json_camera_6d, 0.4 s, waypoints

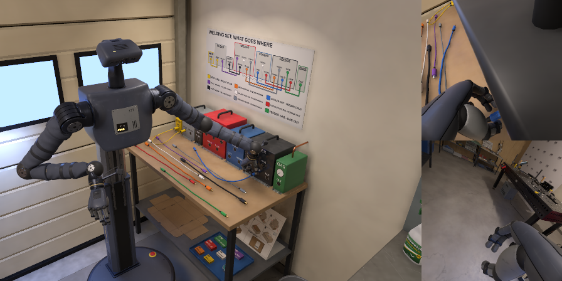R -439 336 1453, 16 91 38, 15 36 -92, 23, tips 15 28 124, 24 66 125, 6 66 125, -10 40 66, -21 39 59. L 255 189 2043, 33 86 39, 62 11 -78, 23, tips 15 -28 124, 24 -66 126, 6 -66 125, -10 -40 66, -21 -39 60. Base. Camera 1938, 3 -90 -44
{"right": {"position": [-0.439, 0.336, 1.453], "rotation": [0.977, -0.200, 0.078, 0.147, 0.358, -0.922], "gripper": 0.023, "thumb": [0.015, 0.028, 0.124], "index": [0.024, 0.066, 0.125], "middle": [0.006, 0.066, 0.125], "ring": [-0.010, 0.040, 0.066], "little": [-0.021, 0.039, 0.059]}, "left": {"position": [0.255, 0.189, 2.043], "rotation": [0.710, -0.500, 0.495, 0.619, 0.110, -0.777], "gripper": 0.023, "thumb": [0.015, -0.028, 0.124], "index": [0.024, -0.066, 0.126], "middle": [0.006, -0.066, 0.125], "ring": [-0.010, -0.040, 0.066], "little": [-0.021, -0.039, 0.060]}, "base": [0.000, 0.000, 0.000]}

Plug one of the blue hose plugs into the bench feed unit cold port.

{"right": {"position": [-0.440, 0.336, 1.453], "rotation": [0.977, -0.200, 0.078, 0.147, 0.359, -0.922], "gripper": 0.023, "thumb": [0.016, 0.027, 0.124], "index": [0.024, 0.066, 0.125], "middle": [0.007, 0.065, 0.125], "ring": [-0.010, 0.040, 0.066], "little": [-0.021, 0.040, 0.059]}, "left": {"position": [0.257, 0.196, 2.046], "rotation": [0.713, -0.501, 0.491, 0.616, 0.113, -0.779], "gripper": 0.023, "thumb": [0.015, -0.028, 0.125], "index": [0.024, -0.067, 0.126], "middle": [0.006, -0.066, 0.125], "ring": [-0.010, -0.040, 0.065], "little": [-0.021, -0.039, 0.060]}, "base": [0.000, 0.000, 0.000]}
